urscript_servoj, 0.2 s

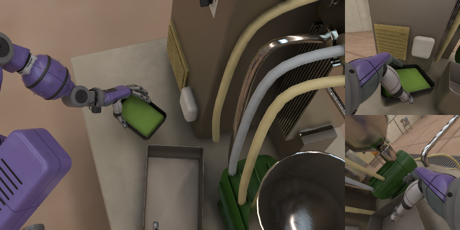R joints 48 22 -23 133 0 -71 112, 559 -81 812, 60 71 -37, 70 -69 -19, 96, tips 15 -12 123, 21 106 124, 4 106 125, -13 107 122. L joints -27 105 23 109 163 26 -13, 564 362 701, 44 -46 -77, -81 -58 -12, 96, tips 15 7 123, 22 -103 125, 3 -113 123, -12 -117 114. Torso joints 240. Camera 369 -385 2405, 16 38 -91, 96 -27 6
servoj([0.8426, 0.3858, -0.4063, 2.3271, 0.0072, -1.2465, 1.9516]) # right
rq_move(0) # right
set_thumb([0.015, -0.012, 0.123]) # right
set_index([0.021, 0.106, 0.124]) # right
set_middle([0.004, 0.106, 0.125]) # right
set_ring([-0.013, 0.107, 0.122]) # right
servoj([-0.4660, 1.8278, 0.4038, 1.8965, 2.8381, 0.4584, -0.2266]) # left
rq_move(0) # left
set_thumb([0.015, 0.007, 0.123]) # left
set_index([0.022, -0.103, 0.125]) # left
set_middle([0.003, -0.113, 0.123]) # left
set_ring([-0.012, -0.117, 0.114]) # left
set_torso([0.240])

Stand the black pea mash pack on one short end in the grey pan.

servoj([0.8426, 0.3847, -0.4059, 2.3287, 0.0066, -1.2490, 1.9504]) # right
servoj([-0.1497, 1.9011, 0.1017, 1.9514, 2.8647, 0.3982, -0.2328]) # left
rq_move(30) # left
set_thumb([0.016, -0.019, 0.125]) # left
set_index([0.020, -0.089, 0.128]) # left
set_middle([0.006, -0.095, 0.126]) # left
